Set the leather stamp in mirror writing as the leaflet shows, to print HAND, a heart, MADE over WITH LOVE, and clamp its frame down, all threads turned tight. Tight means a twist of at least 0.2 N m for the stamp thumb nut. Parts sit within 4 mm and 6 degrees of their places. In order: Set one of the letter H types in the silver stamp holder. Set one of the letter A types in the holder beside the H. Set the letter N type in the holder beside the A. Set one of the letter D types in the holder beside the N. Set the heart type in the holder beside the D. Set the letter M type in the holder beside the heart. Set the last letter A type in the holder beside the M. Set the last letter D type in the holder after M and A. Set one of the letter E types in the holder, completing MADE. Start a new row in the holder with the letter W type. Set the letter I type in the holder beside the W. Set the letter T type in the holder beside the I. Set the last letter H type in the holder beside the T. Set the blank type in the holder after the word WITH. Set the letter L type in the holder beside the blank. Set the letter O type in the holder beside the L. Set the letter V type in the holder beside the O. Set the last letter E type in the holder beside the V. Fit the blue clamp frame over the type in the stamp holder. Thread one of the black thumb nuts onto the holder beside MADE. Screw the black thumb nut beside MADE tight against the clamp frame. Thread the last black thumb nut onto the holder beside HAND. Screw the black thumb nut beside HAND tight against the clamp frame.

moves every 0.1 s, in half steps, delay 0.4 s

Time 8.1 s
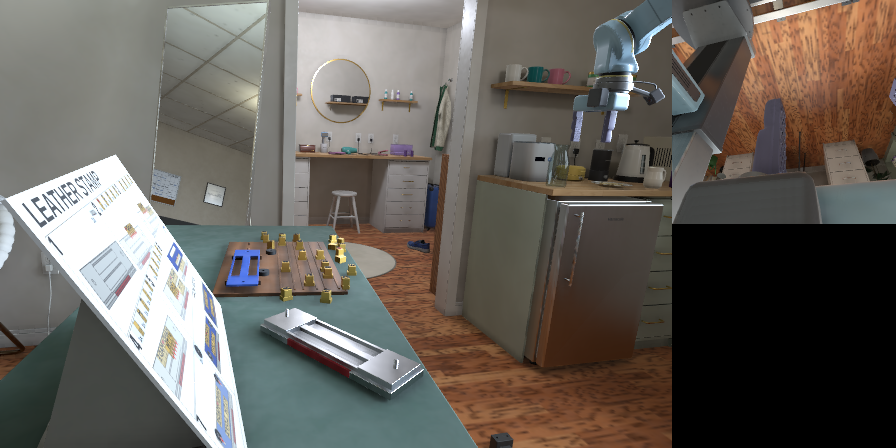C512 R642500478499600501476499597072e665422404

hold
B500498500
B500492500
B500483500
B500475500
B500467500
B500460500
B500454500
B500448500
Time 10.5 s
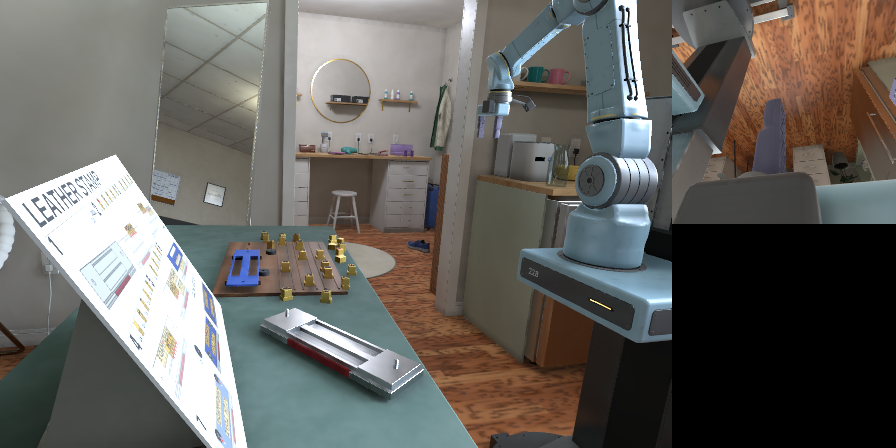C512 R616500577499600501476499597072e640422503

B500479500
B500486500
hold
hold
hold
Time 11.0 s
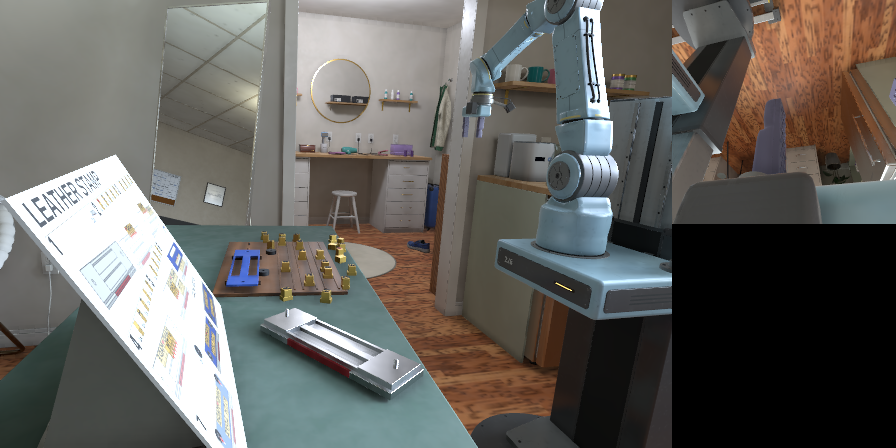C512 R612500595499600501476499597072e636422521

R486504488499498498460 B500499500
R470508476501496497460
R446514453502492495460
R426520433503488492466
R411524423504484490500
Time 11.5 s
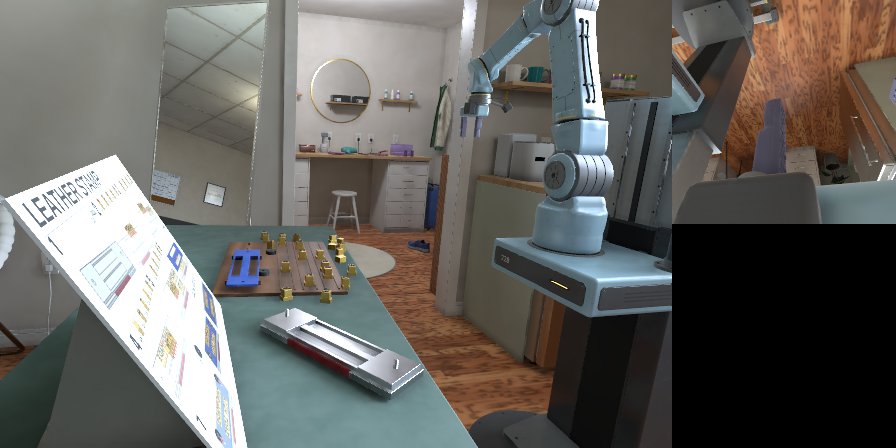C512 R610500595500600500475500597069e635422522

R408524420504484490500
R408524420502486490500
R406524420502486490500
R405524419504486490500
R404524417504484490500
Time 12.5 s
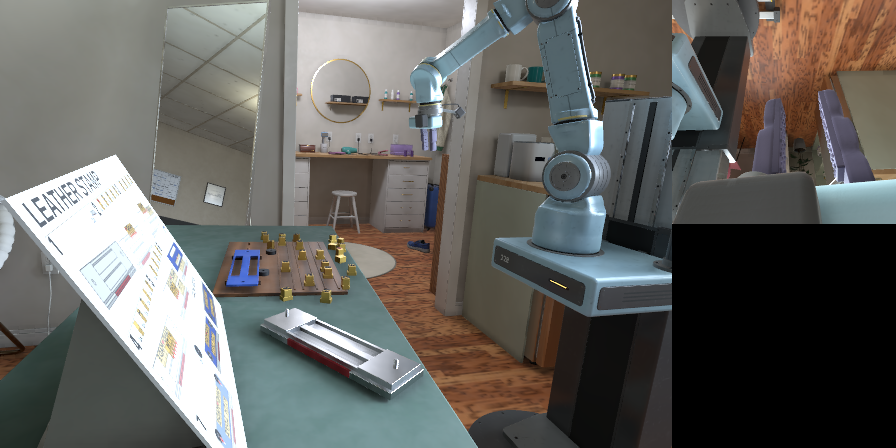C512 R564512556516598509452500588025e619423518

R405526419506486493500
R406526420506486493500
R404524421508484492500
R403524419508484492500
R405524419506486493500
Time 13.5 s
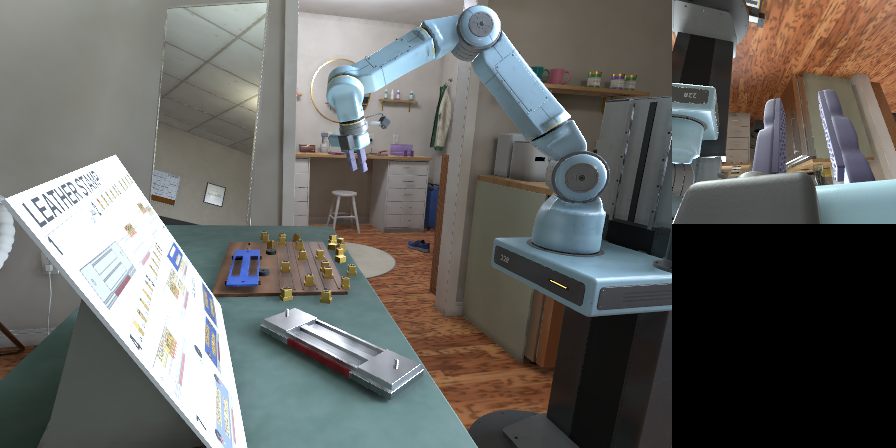C512 R512525512526593526430500571025e573446511

R475508478502496499500
R488502492
hold
hold
hold
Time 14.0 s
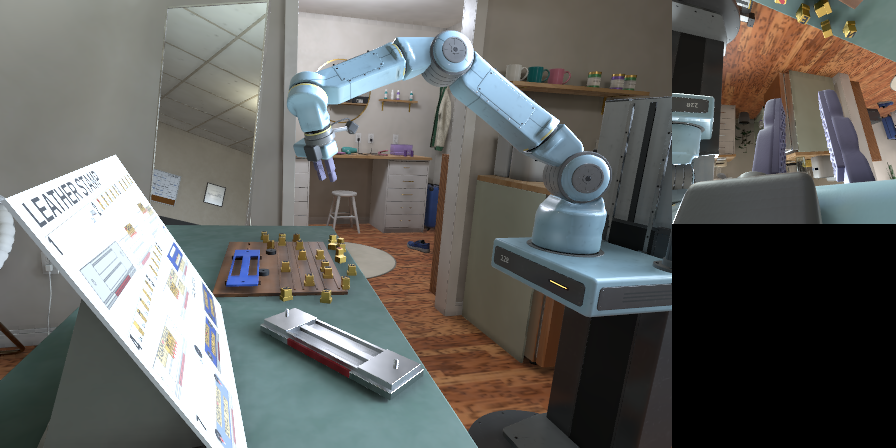C512 R498529500528591532424500565025e560460501

R500500496500508500500
R501500491500520500500
R499500483500536500500
R500500474500550500500
R499502468500560500500
R499500466500564500500
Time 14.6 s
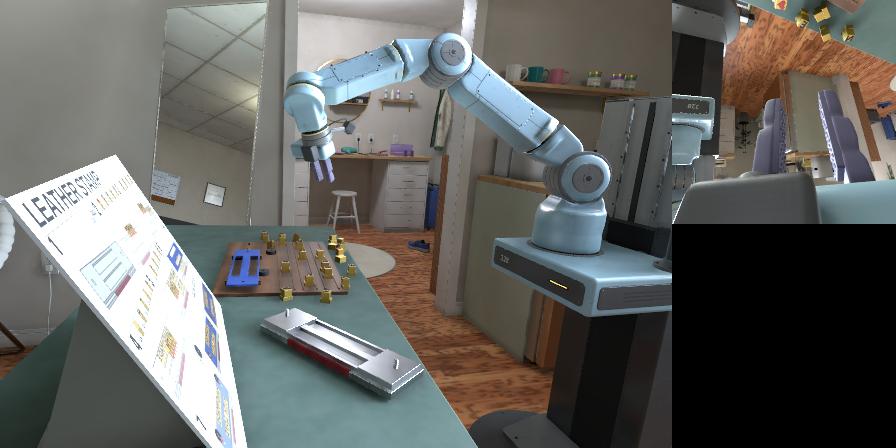C512 R497529499529591531427500568025e559461500

R497500467500564500500
R498500468500560500500
R497502473500550500500
R498502479500540500500e496506510
R498500486500528500500
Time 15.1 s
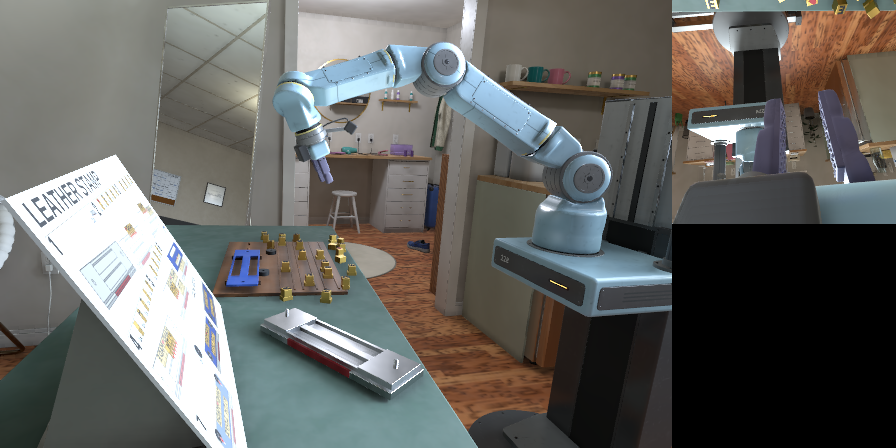C512 R497529491540591513470500595025e555467498

R499498492500516500500
R500500496500506500500
hold
hold
hold
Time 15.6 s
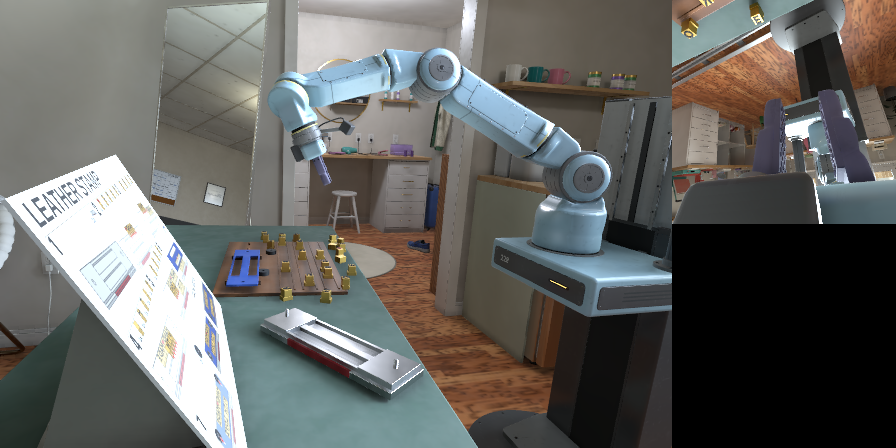C512 R496529486542591497508500600025e554468500

R501496493500492500500
R502492484500482500500
R504486468500464500500
R506482456500448500500
R509478449500440500500
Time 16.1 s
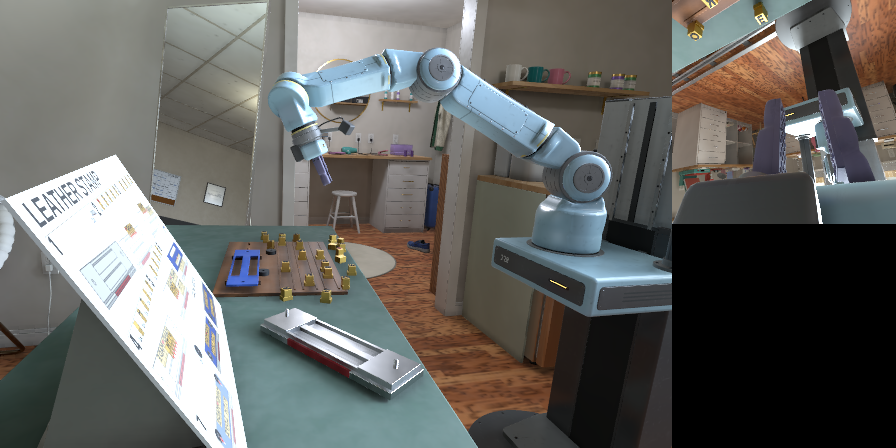C512 R497529485542591497507500600025e554468499

R508476447500436500500
R507476445500436500500
R506480448500440500500
R504482457500450500500
R503484466500460500500
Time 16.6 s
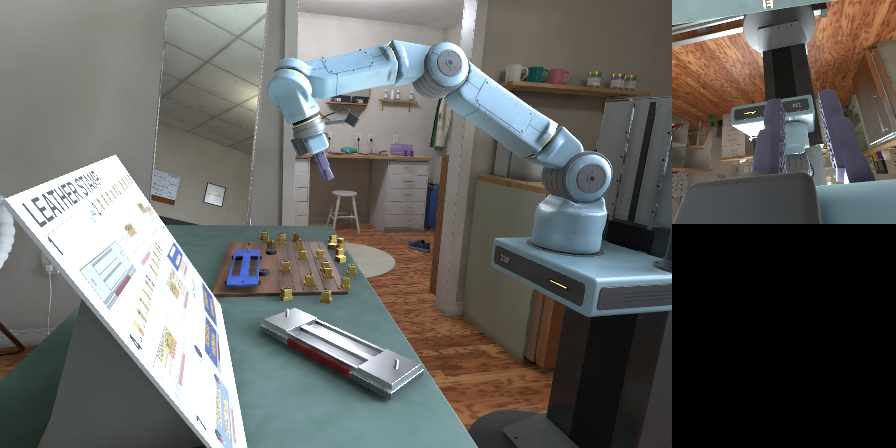C512 R498524473539591516461500592025e556466488

R501490478500474500500
R501496487500484500500
R500498494
R501500497500498500500
hold
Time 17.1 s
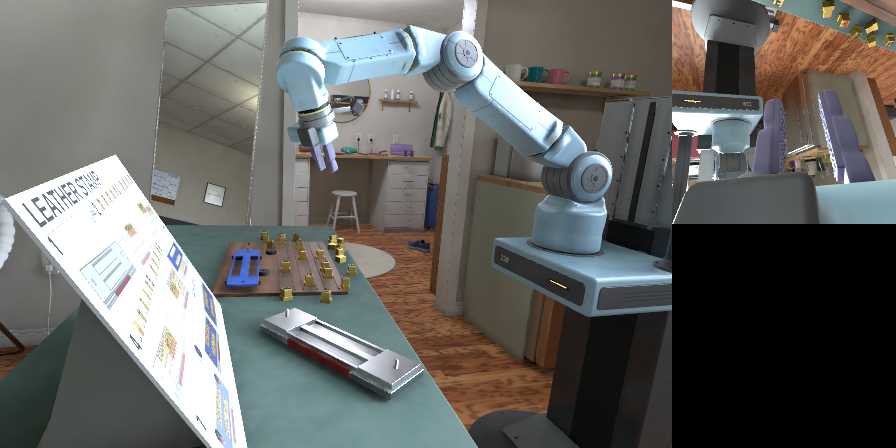C512 R499520462528591531426500568025e559464479

hold
R499506492498492501500
R496518480496480502500
R494534459492464506500
R491548443488450507500e498504496
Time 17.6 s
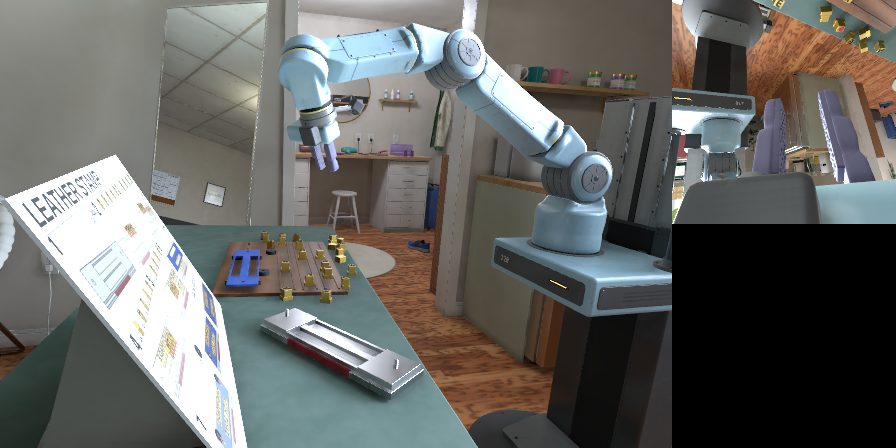C512 R499520462527591532424500565025e559463478

R491554432483442507500
R489558427483438505540
R490558424482436503540
R492560423481436501540
R492560425480436500540
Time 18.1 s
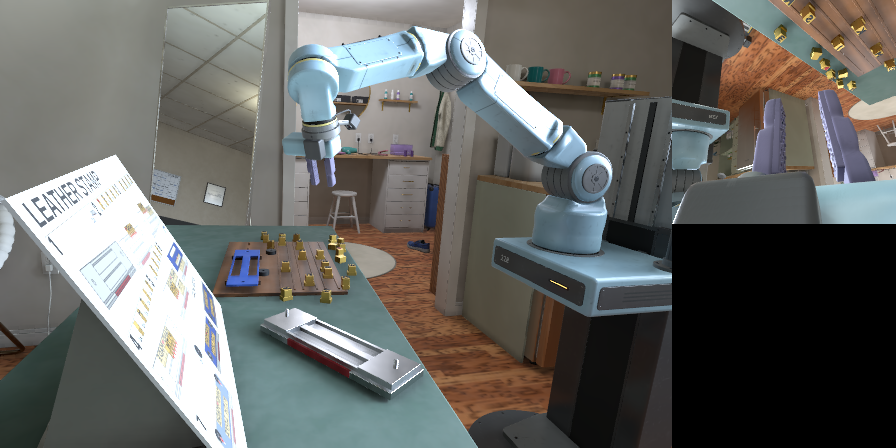C512 R497529450511594531406500533025e559464477

R493560422480434498529
R493560421481434495500
R493560422482434493500
R496562424483436490500e474570479
R495562432485444491500
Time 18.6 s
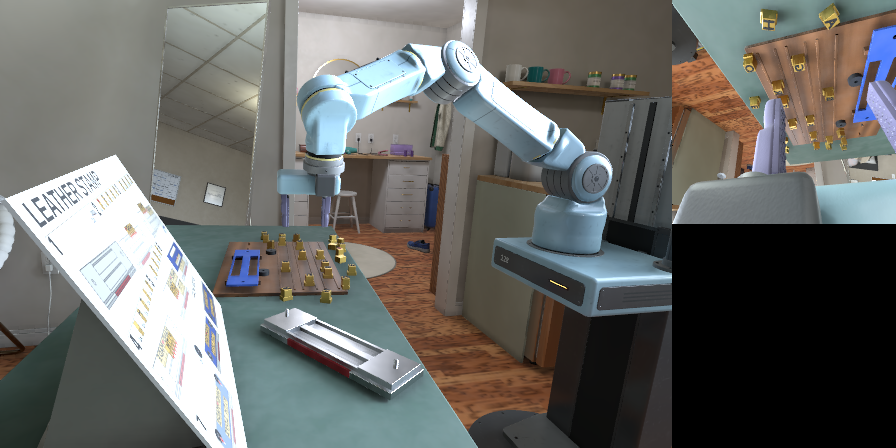C512 R495545430496599516403501474071e555472473

R497566451491458493500
R499564472494476496500
R500550489
R499532498
R500514500500500500500
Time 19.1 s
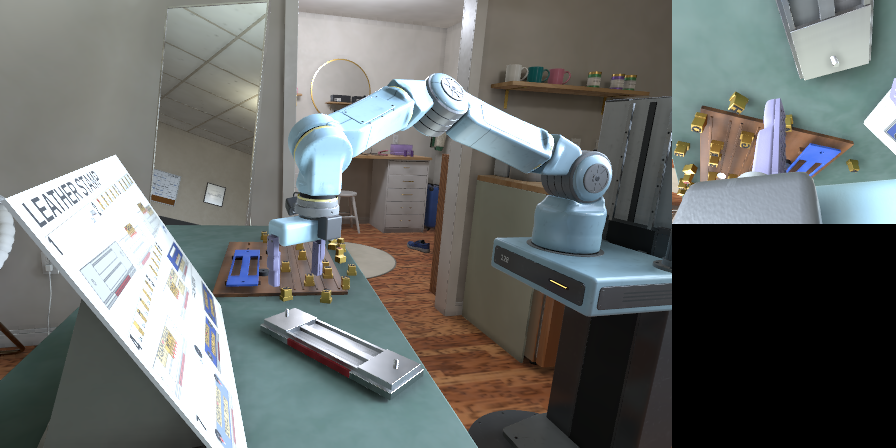C512 R494562412499600502430501428072e550489467

hold
hold
hold
R500514500
R499528498498502501500
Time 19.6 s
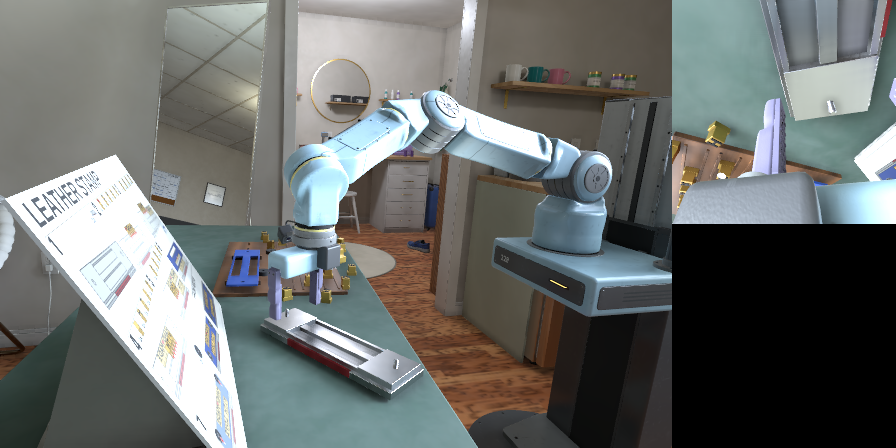C512 R494570410500600500433500426072e549495465

R501530497
R500522500500500500460
R499512498500500500460
R499504498500502500460
R506502504502504499460
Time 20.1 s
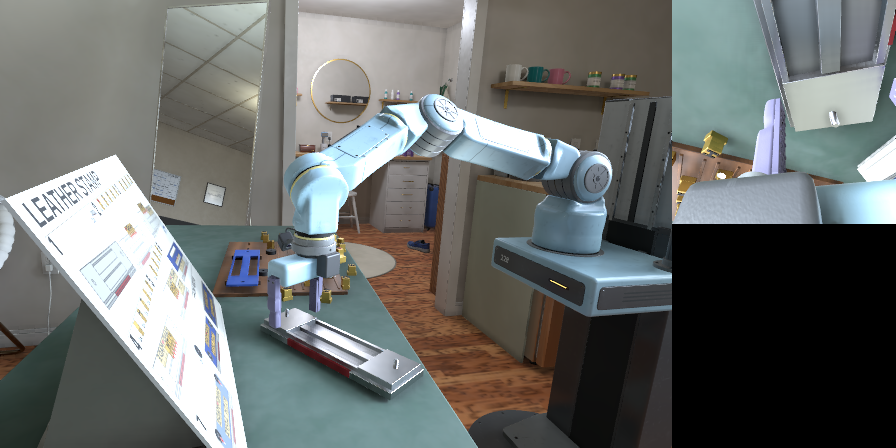C512 R494574410500600500432500426072e548497465

R513502510502508499490
R516500513501512497490
R516500513499510498490
hold
R506500504502502499500
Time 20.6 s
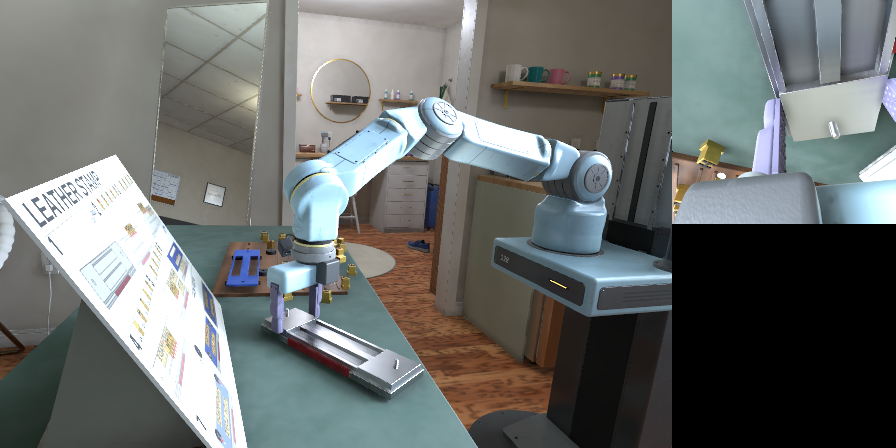C512 R494575410499600500431499428066e548497466

hold
hold
hold
hold
R500500500
R500498500500500500510
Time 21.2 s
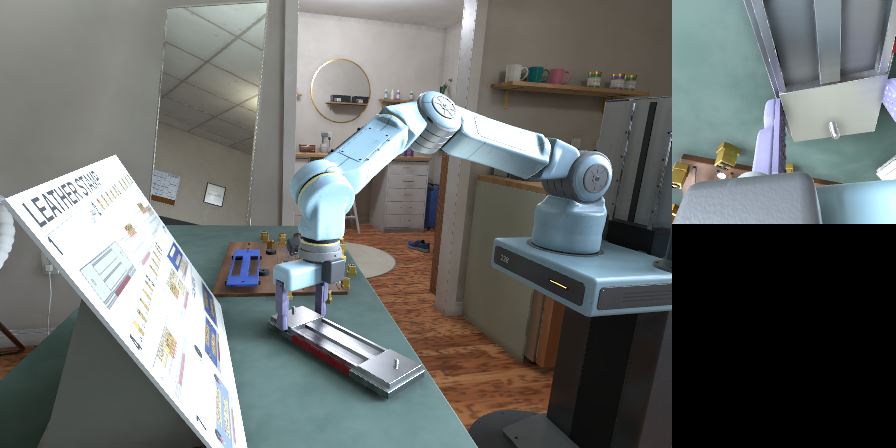C512 R496575412499600499428499431066e548495468

R499498498
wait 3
R500494500
R500486500
R500474500
R500462504500502500500
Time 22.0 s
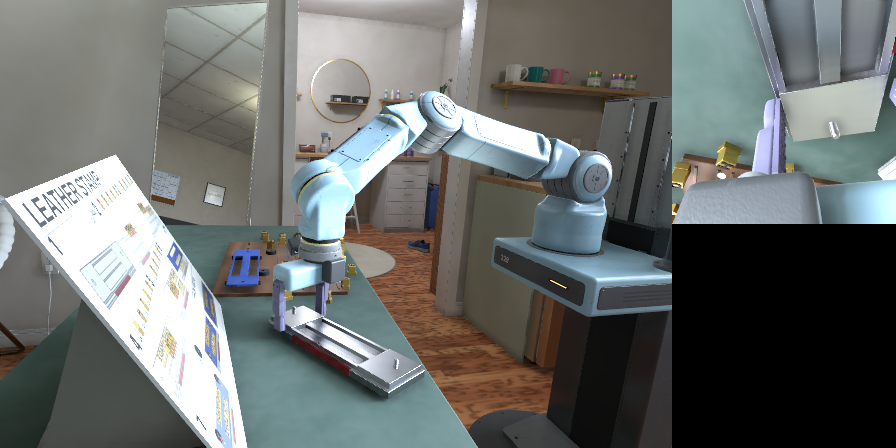C512 R496575412500600500428499431072e548495468

R492448527497514499500e501468532
R482442555494530496500
R472464588493548494500
R465488608491560495500
R461500618491566495500
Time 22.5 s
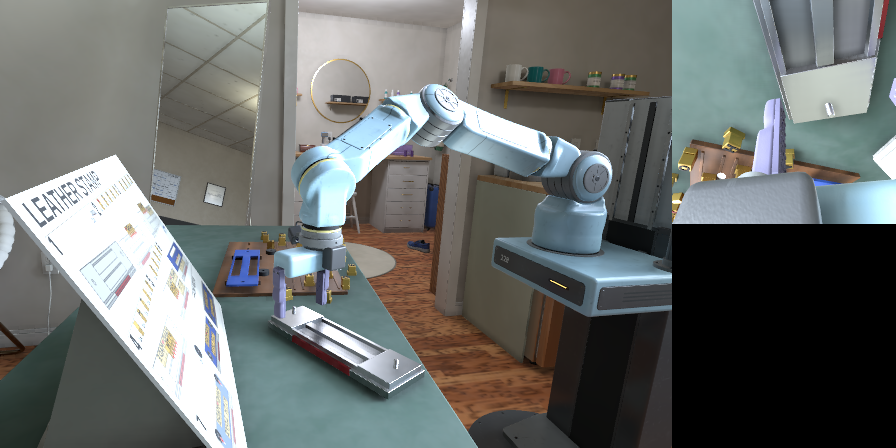C512 R496567414500600499425499434072e548489471

R460500621490568496500
R461500618488566498500e500490593
R459498619489566500460e503494590
R459500619489566500460e506496582
R459500619490566502460e510496576
